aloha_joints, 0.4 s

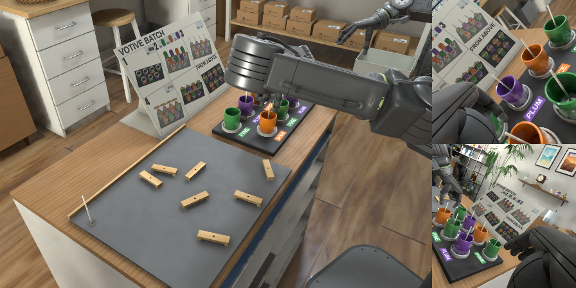R joints 82 71 -84 93 139 -52 -46, 520 -257 187, -3 44 -90, 59 73 34, 81, tips 13 -10 103, 18 89 104, 3 90 105, -11 90 102, -24 88 86. L joints 108 46 -121 124 51 -68 96, 496 154 109, 0 0 -100, -99 -11 0, 22, tips 12 -15 105, 13 -63 106, 6 -36 62, -8 -33 55, -18 -33 50. Torso joints 634. Base. Camera -129 807 662, 63 -46 -62, -59 -81 1
[1.885, 0.795, -2.104, 2.161, 0.887, -1.180, 1.681, 0.27, 0.012, -0.015, 0.105, 0.013, -0.063, 0.106, 0.006, -0.036, 0.062, -0.008, -0.033, 0.055, -0.018, -0.033, 0.050, 1.433, 1.248, -1.470, 1.630, 2.417, -0.907, -0.799, 1.00, 0.013, -0.010, 0.103, 0.018, 0.089, 0.104, 0.003, 0.090, 0.105, -0.011, 0.090, 0.102, -0.024, 0.088, 0.086, 0.634, 0.000, 0.000, 0.000]

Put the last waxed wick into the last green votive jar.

[1.916, 0.803, -2.086, 2.168, 0.931, -1.193, 1.655, 0.27, 0.012, -0.016, 0.105, 0.012, -0.062, 0.106, 0.006, -0.036, 0.062, -0.008, -0.033, 0.055, -0.018, -0.033, 0.050, 1.433, 1.248, -1.470, 1.630, 2.417, -0.907, -0.799, 1.00, 0.013, -0.010, 0.103, 0.018, 0.089, 0.104, 0.003, 0.090, 0.105, -0.011, 0.090, 0.102, -0.024, 0.088, 0.086, 0.634, 0.000, 0.000, 0.000]
